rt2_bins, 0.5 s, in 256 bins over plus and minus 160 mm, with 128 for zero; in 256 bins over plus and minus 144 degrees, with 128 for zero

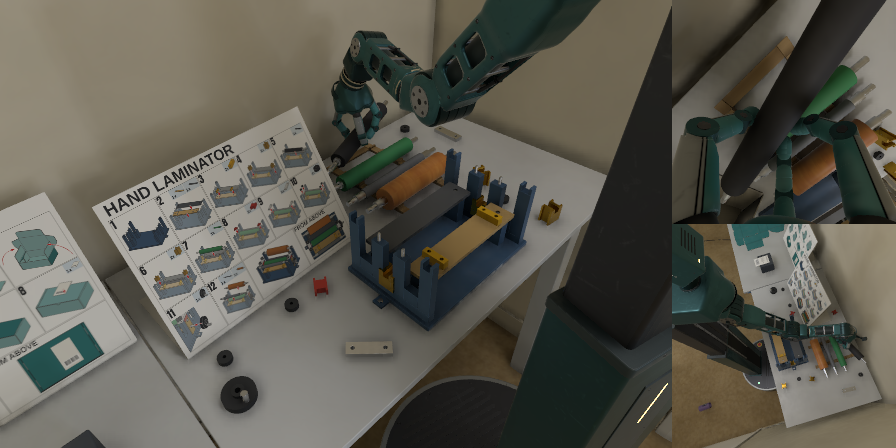R 610 -26 90, -6 -18 -98, -81 -56 16, 30, tips 0 -40 153, 13 8 146, -12 7 145. Base. Camera -273 455 695, 69 -30 -66, -45 -89 -7

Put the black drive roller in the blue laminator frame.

0 98 100 167 118 144 157 230 128 128 128 128 128 129 128 128 128 128 128 128
